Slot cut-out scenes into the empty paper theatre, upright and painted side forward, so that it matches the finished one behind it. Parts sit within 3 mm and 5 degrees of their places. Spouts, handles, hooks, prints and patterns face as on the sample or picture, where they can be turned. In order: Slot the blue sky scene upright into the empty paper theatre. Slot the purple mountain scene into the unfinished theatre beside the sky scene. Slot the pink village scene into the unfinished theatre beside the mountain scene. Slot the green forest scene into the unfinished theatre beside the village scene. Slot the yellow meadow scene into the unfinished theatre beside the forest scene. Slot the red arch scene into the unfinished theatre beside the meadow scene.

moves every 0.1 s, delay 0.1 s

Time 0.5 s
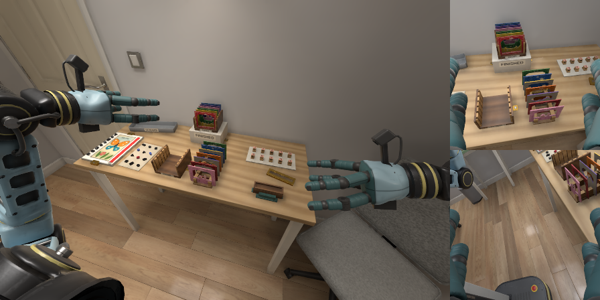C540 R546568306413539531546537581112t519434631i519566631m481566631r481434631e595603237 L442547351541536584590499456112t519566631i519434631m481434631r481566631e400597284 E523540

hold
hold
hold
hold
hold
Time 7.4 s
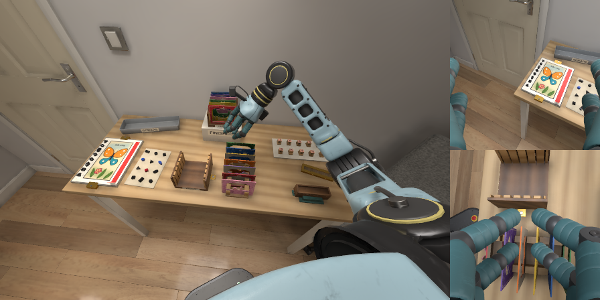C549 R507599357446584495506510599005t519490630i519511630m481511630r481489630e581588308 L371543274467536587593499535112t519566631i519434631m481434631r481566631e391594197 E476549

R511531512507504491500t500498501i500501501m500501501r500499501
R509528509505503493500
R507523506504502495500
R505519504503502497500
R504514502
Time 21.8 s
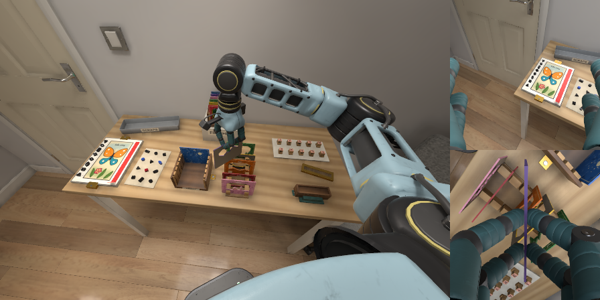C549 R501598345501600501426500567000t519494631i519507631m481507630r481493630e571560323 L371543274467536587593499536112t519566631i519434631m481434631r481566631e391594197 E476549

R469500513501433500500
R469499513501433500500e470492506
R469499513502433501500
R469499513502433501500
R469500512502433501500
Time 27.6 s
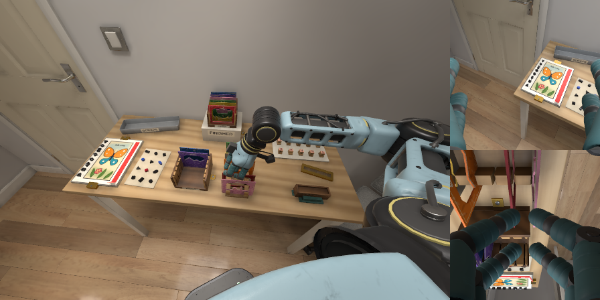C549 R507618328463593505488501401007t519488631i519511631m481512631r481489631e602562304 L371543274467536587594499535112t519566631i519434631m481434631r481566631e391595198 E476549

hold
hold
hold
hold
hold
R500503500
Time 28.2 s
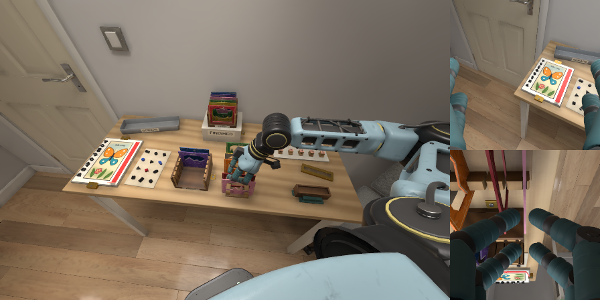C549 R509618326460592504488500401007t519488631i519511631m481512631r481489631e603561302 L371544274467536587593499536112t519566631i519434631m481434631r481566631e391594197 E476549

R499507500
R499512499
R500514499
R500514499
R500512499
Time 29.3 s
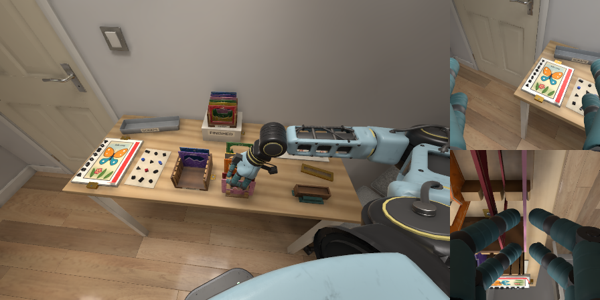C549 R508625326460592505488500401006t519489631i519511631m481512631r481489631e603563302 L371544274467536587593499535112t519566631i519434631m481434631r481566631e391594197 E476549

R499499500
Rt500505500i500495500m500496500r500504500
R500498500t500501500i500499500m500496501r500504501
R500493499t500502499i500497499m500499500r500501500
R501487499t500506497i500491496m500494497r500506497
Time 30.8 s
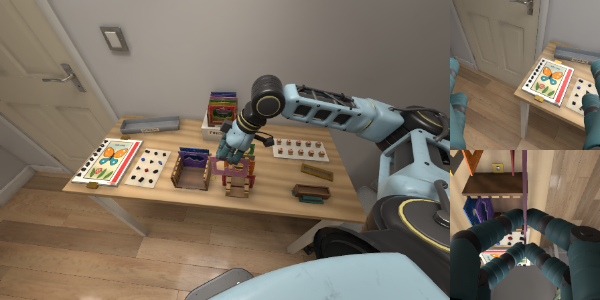C549 R496596333461592504489500401000t519494631i519507631m481506630r481495630e591560314 L371543274467536587593499536112t519566631i519434631m481434631r481566631e391594198 E476549

R444499547
R444502545501500503500e442505524
R446508535e446503518
R451513523502501503500
R462518512502501503500
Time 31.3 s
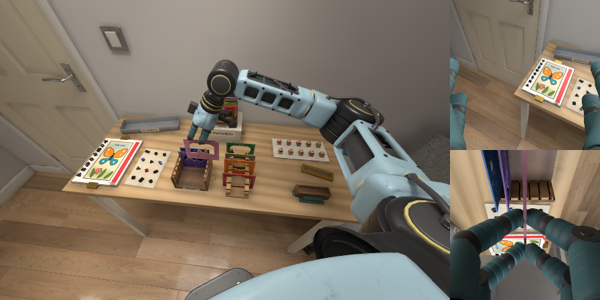C549 R472598350458591504489499401000t519494631i519507631m481506630r481495630e567562324 L371544274467536587593499536112t519566631i519434631m481434631r481566631e391594197 E476549

R474519506
R487518502
R495514500
R500508500
hold
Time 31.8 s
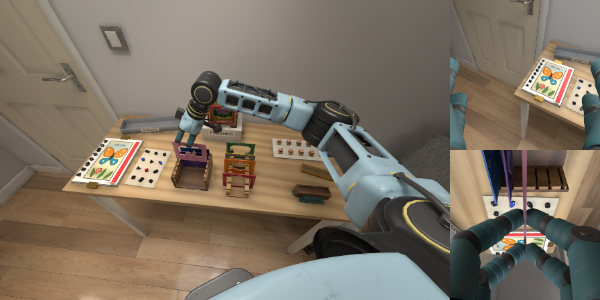C549 R465605352456590505488500401000t519494631i519507631m481506630r481495630e561565324 L371543274467536587593499536112t519566631i519434631m481434631r481566631e391594197 E476549

R501501500500500501500
hold
hold
R503503499
R504507499
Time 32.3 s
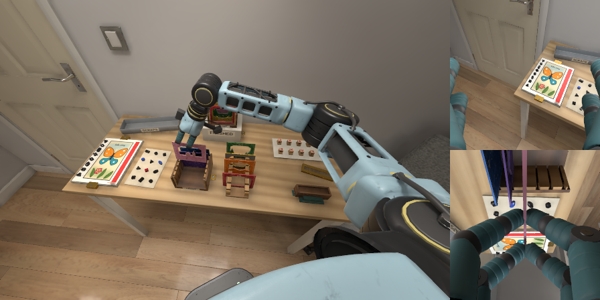C549 R465605352456590505488500401000t519494631i519507631m481506630r481495630e562566324 L371543274467536587593499536112t519566631i519434631m481434631r481566631e391594197 E476549

R504509498
R504509499
R504508499
R503509499
R501511499500500499500
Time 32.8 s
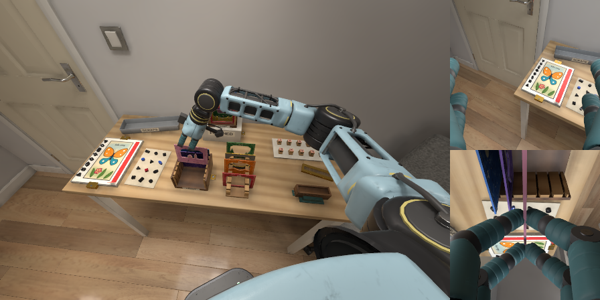C549 R466609351456590505488500401000t519494631i519507631m481506630r481495630e563567324 L371543274467536587593499535112t519566631i519434631m481434631r481566631e391594197 E476549

R499514499499500498500
R497518500499500497500
R496521500500500496500
R497523500500500497500
R499523500
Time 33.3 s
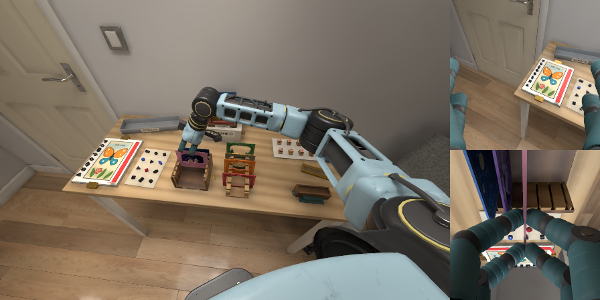C549 R465618352460592504489499401000t519494631i519507631m481506630r481495630e560570324 L371543274467536587593499536112t519566631i519434631m481434631r481566631e391594197 E476549

R500521499
R501516499
R501509499
hold
hold
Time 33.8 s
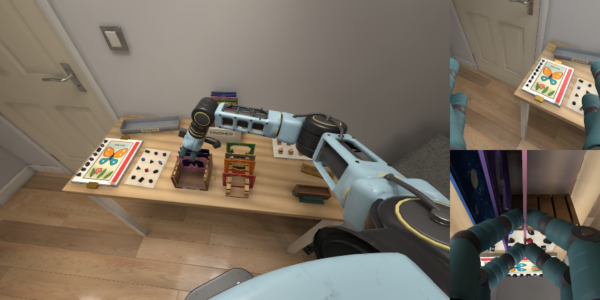C549 R465624352460592504489499401000t519494631i519507631m481506630r481495630e559573323 L371543274467536587593499536112t519566631i519434631m481434631r481566631e391594197 E476549

hold
R501500499t500505498i500491496m500493497r500507497
R501500498t500501500i500499500m500499500r500499500
Rt500498500i500502500m500502500r500498500
R501498498t500496500i500504500m500503500r500497500
R501494498
R502487498
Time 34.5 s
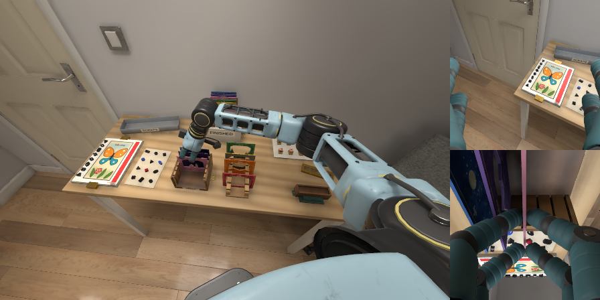C549 R465623351460592504489499401005t519490631i519510631m481509630r481491631e559572323 L371543274467536587593499536112t519566631i519434631m481434631r481566631e391594197 E476549

R507481498m500501500r500498500
R513478499m500502500
R525480501
R537484505r500499501
R549491512m500501501e540490493
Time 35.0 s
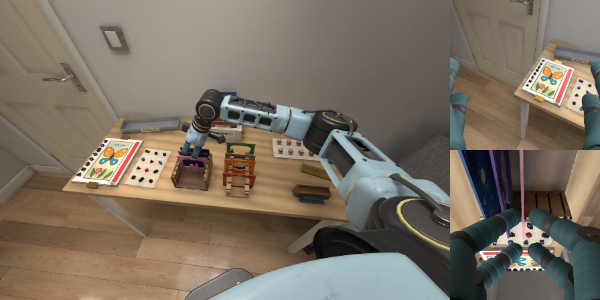C549 R472615351460591504488500401006t519489631i519511631m481511630r481490631e566569323 L371543274467536587593499535112t519566631i519434631m481434631r481566631e391594197 E476549

R557496519500500501500
R562499526r500499500
R564500530500500501500
R563501532500500501500
R560504531
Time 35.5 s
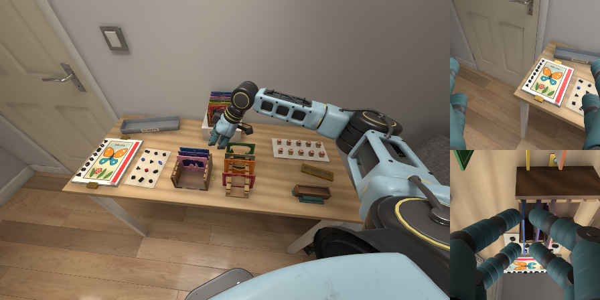C549 R497615362458591504488499401006t519489631i519511631m481511631r481488631e584566317 L371543274467536587594499535112t519566631i519434631m481434631r481566631e391594197 E476549

R551506527501500501500
R540509521
R526508514
R514506507
R506503503
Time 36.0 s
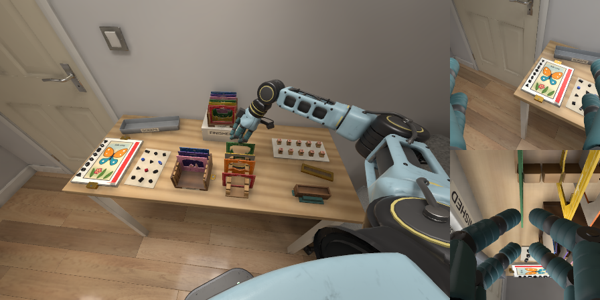C549 R513618371457590505489500401006t519489631i519511631m481511631r481488631e590566313 L371543274467536587593499535112t519566631i519434631m481434631r481566631e391594197 E476549

R502501500
hold
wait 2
R501500499500500501500
R500501499
R500504499
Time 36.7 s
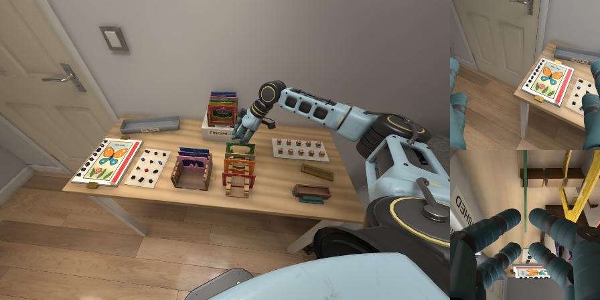C549 R514618371457590505488500401006t519489631i519511631m481511631r481488631e590566312 L371543274467536587593499535112t519566631i519434631m481434631r481566631e391594197 E476549

R500509498
R500513498
R500515498
R500513499
R500510499
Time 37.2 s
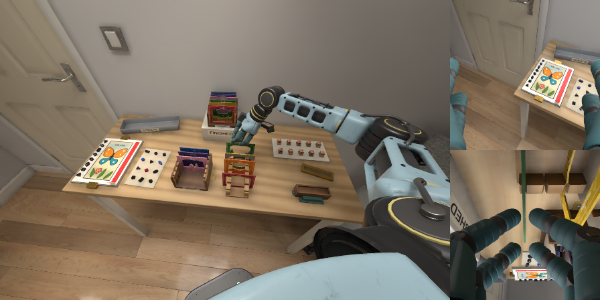C549 R514624371457590505488500401006t519489631i519511631m481511631r481488631e590568312 L371543274467536587593499535112t519566631i519434631m481434631r481566631e391594197 E476549

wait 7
R500499499
hold
hold
R499499500t500505500i500494500m500494500r500505500
hold
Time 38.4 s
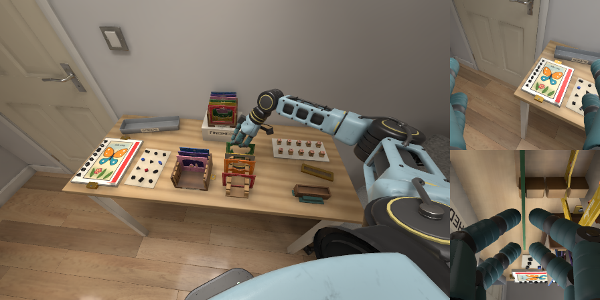C549 R513625371457590505488500401002t519491631i519509631m481509632r481490631e590568312 L371543274467536587593499536112t519566631i519434631m481434631r481566631e391594197 E476549

Rt500505500i500494500m500494500r500505500
R500497499t500502499i500497499m500497499r500502499
R500493499t500506497i500491495m500492496r500508496
R500487499t500509495i500485492m500486493r500514493
R501477499t500510495i500483491m500485492r500515492e503491500
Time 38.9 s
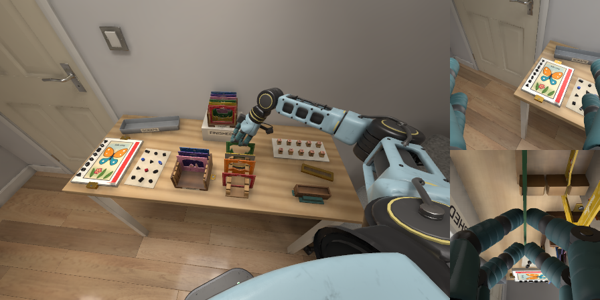C549 R513622371457590505488500401000t519493631i519507631m481505631r481494631e590568312 L371543274467536587593499536112t519566631i519434631m481434631r481566631e391594197 E476549

R501467499t500511495m500485492r500515492e503487501
R501457499
R499453499t500510495
R496453499500500501500
R490457498
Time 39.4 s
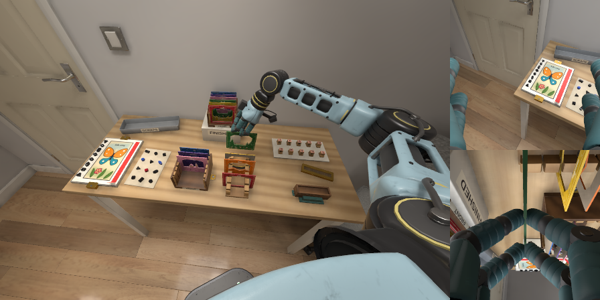C549 R513606371457590505488500401000t519494631i519507631m481505631r481494630e590562313 L371543274467536587593499536112t519566631i519434631m481434631r481566631e391594197 E476549

R480465494
R469475488
R457485476500500501500
R449493465e480500511
R444497455e478501511
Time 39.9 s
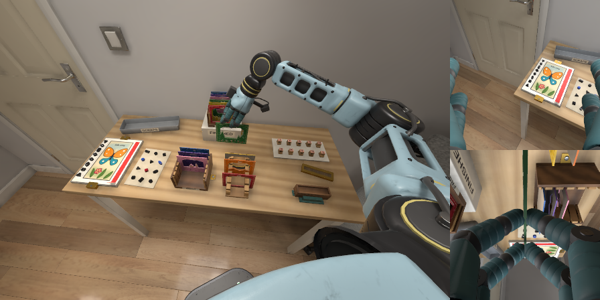C549 R496595362456589506488500401000t519494630i519507631m481505631r481494630e584561317 L371543274467536587593499536112t519566631i519434631m481434631r481566631e391594197 E476549

R442499451500500502500e476502511
R442501454
R443503461500500502500
R450507474500500502500
R458512485
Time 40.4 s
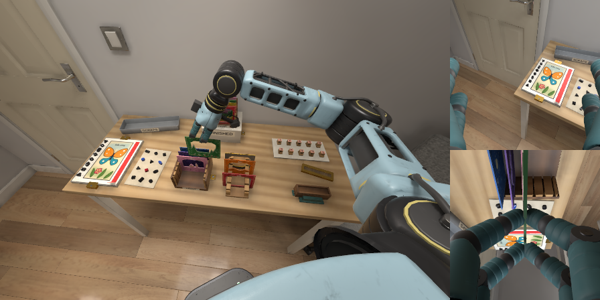C549 R473597347454589506488500401000t519494630i519507631m481505631r481494630e571562323 L371543274467536587593499536112t519566631i519434631m481434631r481566631e391594197 E476549

R470517494500500502500
R481519498
R491517500500500502500
R497512500
R501507500
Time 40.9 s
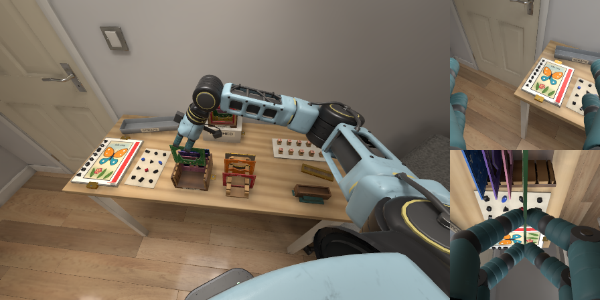C549 R464604346453588506488500401000t519494630i519507631m481505631r481494630e564566324 L371543274467536587593499536112t519566631i519434631m481434631r481566631e391594197 E476549

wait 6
R502500500
hold
hold
hold
R501503499499499500500
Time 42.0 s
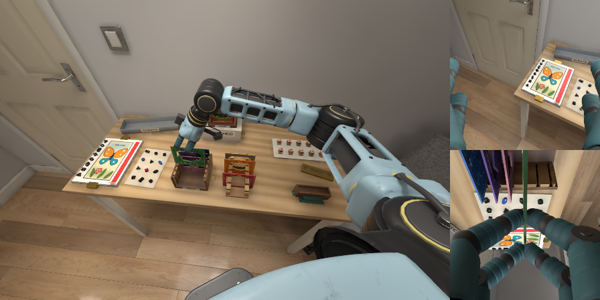C549 R465605346452588506488500401000t519494630i519507631m481505631r481494630e564567324 L371543274467536587593499536112t519566631i519434631m481434631r481566631e391594197 E476549

R502506499499498500500
R503509499
R504509499
R504509499
R503508499
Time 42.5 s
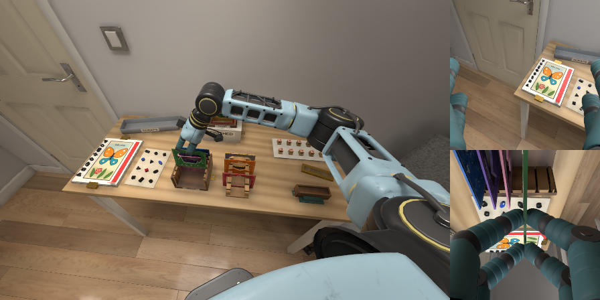C549 R465608346452588504489499401000t519494630i519507631m481505631r481494630e565568323 L371543274467536587593499535112t519566631i519434631m481434631r481566631e391594197 E476549

R501511499499500499500
R499514499499500498500
R497519499499500497500
R496521500500500497500t500509496i500483491
R497523500500500497500
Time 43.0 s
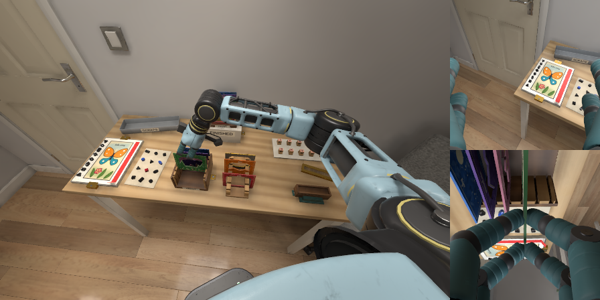C549 R464616346455589503489498401000t519494631i519507631m481505631r481494630e563570323 L371543274467536587593499536112t519566631i519434631m481434631r481566631e391594197 E476549

R499523500
R500520499e497504499
R501516500
R501509500
hold
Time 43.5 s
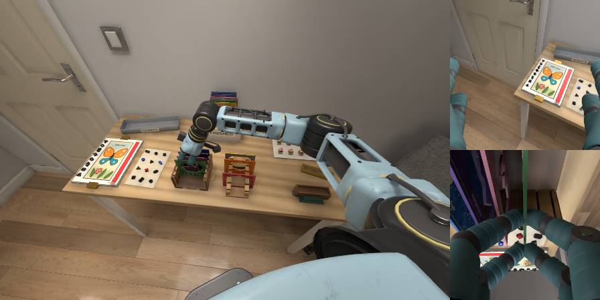C549 R464624346457590503489498401000t519494631i519507631m481505631r481494630e561572323 L371544274467536587593499536112t519566631i519434631m481434631r481566631e391595197 E476549

R501500499
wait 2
Rt500505498i500491496m500492496r500508497
R501499498t500501500i500499500m500501500r500501500
Rt500498500i500502500m500502500r500498500
R501498498t500496500i500504500m500503500r500497500
R501494498
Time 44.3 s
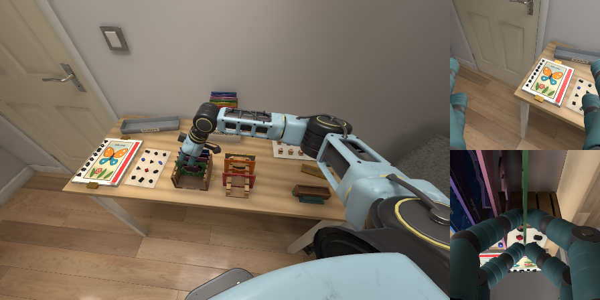C549 R464624346457590503489498401002t519491631i519509631m481507631r481492631e562573323 L371544274467536587593499536112t519566631i519434631m481434631r481566631e391595197 E476549

R503488498
R510482498500500499500m500503500r500499500
R520479498500500498500r500498500
R536480500500500495500
R552484502500500491500
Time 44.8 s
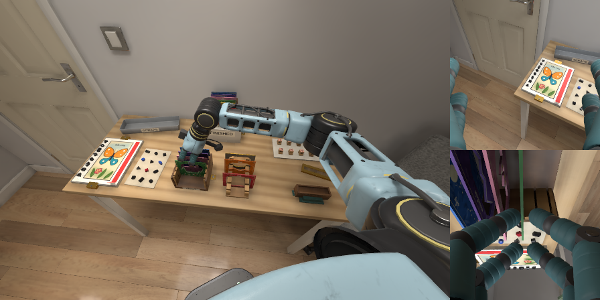C549 R468618345458591503489498401006t519489631i519511631m481510631r481490631e567569323 L371544274467536587593499535112t519566631i519434631m481434631r481566631e391595197 E476549

R565490508499500487500m500501500
R572496514499500484500
R575502518498500481500
R574506520498500480500
R566510519498500480500e517491494
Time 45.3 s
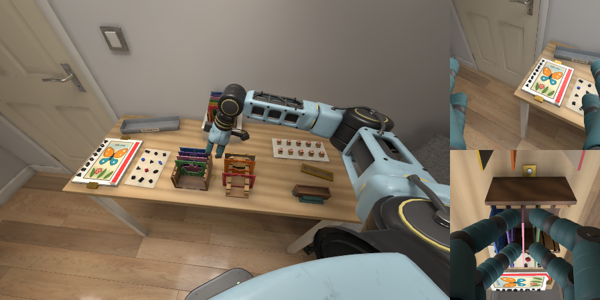C549 R496615350477597502489499401006t519489631i519511631m481511631r481489631e580564319 L371544274467536587594499535112t519566631i519434631m481434631r481566631e391595197 E476549

R555513516499501482500e511493496
R538513511499501486500e504495499
R523510506500500490500e499498501
R511506503500500494500
hold
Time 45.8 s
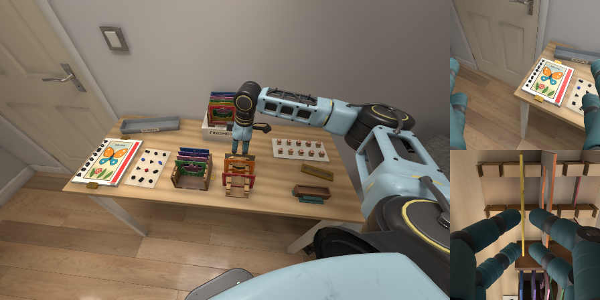C549 R515620355498600500488500401006t519489631i519511631m481511631r481489631e583562318 L371543274467536587593499535112t519566631i519434631m481434631r481566631e391594197 E476549

hold
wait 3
R500500499
R499500499
hold
hold
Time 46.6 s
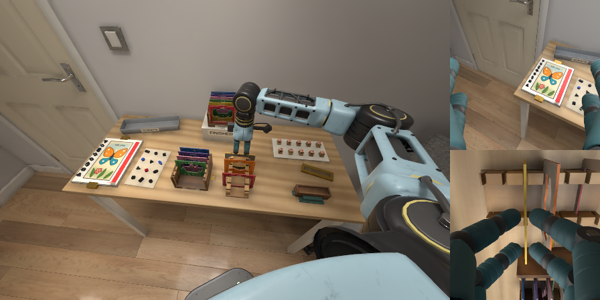C549 R516620356500600500488500401006t519489631i519511631m481511631r481489631e583562318 L371543274467536587593499536112t519566631i519434631m481434631r481566631e391594197 E476549

hold
R500503499
R499507499
R499511499
R499514499499500499500
R500514499
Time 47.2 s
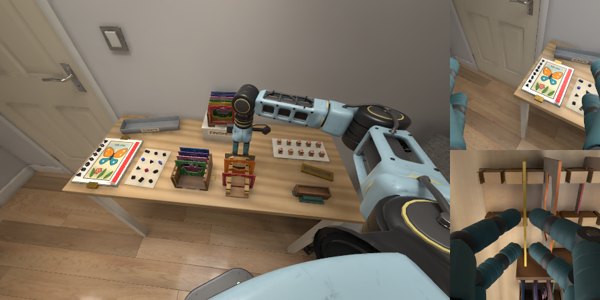C549 R515623355500600500488500401006t519489631i519511631m481511631r481489631e582564318 L371543274467536587593499536112t519566631i519434631m481434631r481566631e391594197 E476549

R501512499
R501507499
hold
R500501499
hold
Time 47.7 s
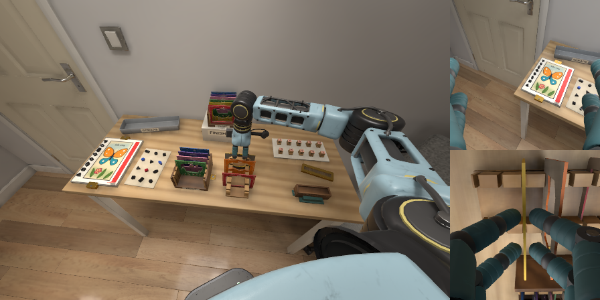C549 R515627355501600499488499401006t519489631i519511631m481511631r481489631e581565318 L371543274467536587593499536112t519566631i519434631m481434631r481566631e391594197 E476549

hold
Rt500505500i500494500m500495500r500504500
R500499499
Rt500505500i500494500m500495500r500504500
R500497499t500500499i500499499m500498500r500505500
R500493499t500503498i500494497m500496498r500504498
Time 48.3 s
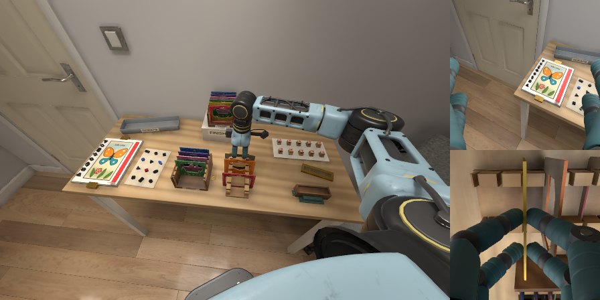C549 R515627355501600499488499401000t519492632i519508632m481508632r481492631e581565318 L371543274467536587593499536112t519566631i519434631m481434631r481566631e391594197 E476549

R500487499t500507496i500488494m500489495r500509495
R500477499t500511495i500483491m500484491r500514492
R501466500t500511495r500515492
R501457500m500485492r500514493
R501454499i500484492
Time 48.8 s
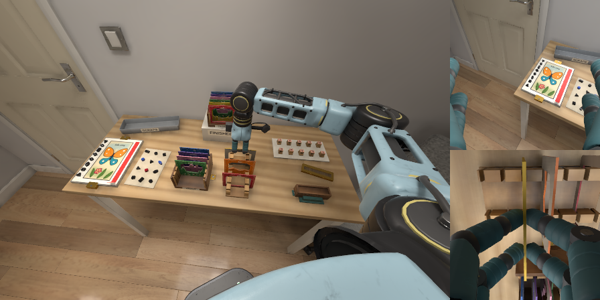C549 R515616355500600500488500401000t519493630i519507631m481507630r481493630e582562319 L371543274467536587593499536112t519566631i519434631m481434631r481566631e391594197 E476549

R500454499
R498457499500501500500
R495465499500506500500
R492475499500514500500
R487486497500528500500e487494506
